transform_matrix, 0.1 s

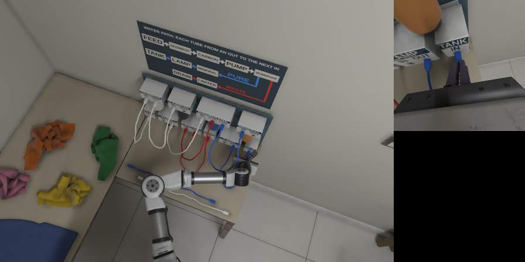R 844 -190 85, 68 -9 -73, -14 -99 0, 4. Base. Camera 302 -85 1535, 39 10 -91, 24 -97 -1
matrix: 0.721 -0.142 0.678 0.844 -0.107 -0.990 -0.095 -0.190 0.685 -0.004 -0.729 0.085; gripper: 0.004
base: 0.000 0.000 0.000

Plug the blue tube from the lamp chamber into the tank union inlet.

matrix: 0.707 -0.137 0.694 0.847 -0.102 -0.990 -0.093 -0.189 0.700 -0.005 -0.714 0.083; gripper: 0.000
